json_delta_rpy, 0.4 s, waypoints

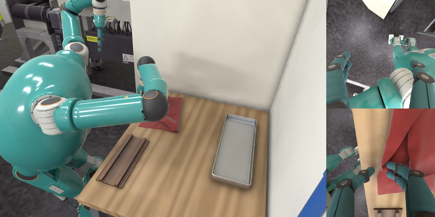R 401 -9 901, 0 -1 -100, 90 -43 1, 25, tips 0 -22 145, 12 20 147, -12 20 147. L 197 328 1099, -11 -1 -99, 0 -100 1, 126, tips 0 75 145, 12 -74 147, -12 -74 147. Base. Camera 340 -891 1583, 12 79 -60, 99 -14 1

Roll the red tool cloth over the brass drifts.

{"right": {"position": {"x": 11.3, "y": 16.4, "z": -0.3}, "thumb": {"thumb_x": 0.0, "thumb_y": 0.3, "thumb_z": 0.1}, "index": {"index_x": 0.0, "index_y": 0.2, "index_z": 0.0}, "middle": {"middle_x": 0.0, "middle_y": 0.2, "middle_z": 0.0}}, "left": {"position": {"x": 0.2, "y": -0.1, "z": 0.0}}, "base": {"forward": -0.1, "left": 0.0, "turn_left": 0.0}}
